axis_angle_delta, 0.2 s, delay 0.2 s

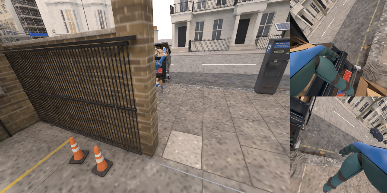R 496 -124 538, 0 0 -100, 100 0 0, 96, tips 15 -12 123, 21 106 124, 4 106 125. L 524 322 513, 0 0 -100, -100 0 0, 96, tips 15 12 123, 21 -106 124, 4 -106 125. Base. Camera -2633 -3412 1051, 49 76 -43, 82 -57 -8

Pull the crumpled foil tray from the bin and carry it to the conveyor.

right position: -0.1 -0.2 0.1; rotation: 0.70 -0.63 0.34 0.1; thumb: 0.0 0.0 0.0
left position: -0.1 -0.2 0.1; rotation: 0.44 -0.89 -0.13 0.1
base: 10.2 0.2 -7.7
